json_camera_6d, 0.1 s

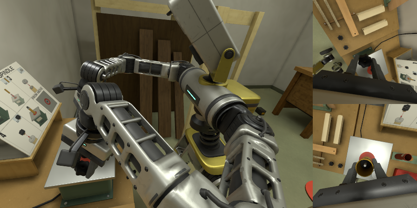R -276 82 551, -36 88 31, -60 -47 65, 43. L -183 158 380, -39 81 45, -86 -49 14, 36. Base. Camera 695, 10 -85 -52
{"right": {"position": [-0.276, 0.082, 0.551], "rotation": [-0.716, -0.047, -0.697, -0.601, -0.467, 0.649], "gripper": 0.043}, "left": {"position": [-0.183, 0.158, 0.380], "rotation": [-0.331, 0.333, -0.883, -0.860, -0.491, 0.138], "gripper": 0.036}, "base": [0.000, 0.000, 0.000]}

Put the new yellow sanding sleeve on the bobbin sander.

{"right": {"position": [-0.279, 0.109, 0.567], "rotation": [-0.716, -0.048, -0.697, -0.600, -0.467, 0.649], "gripper": 0.041}, "left": {"position": [-0.183, 0.158, 0.380], "rotation": [-0.331, 0.333, -0.883, -0.860, -0.491, 0.138], "gripper": 0.025}, "base": [0.000, 0.000, 0.000]}
